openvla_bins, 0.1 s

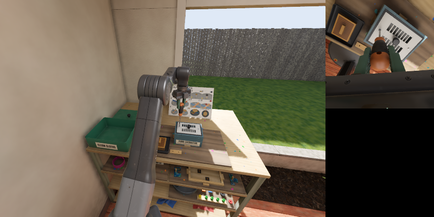R 123 -15 856, 0 86 51, 88 -24 41, 31. Camera 1577, 0 -86 -52

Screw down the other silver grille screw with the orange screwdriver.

128 128 128 130 166 151 49
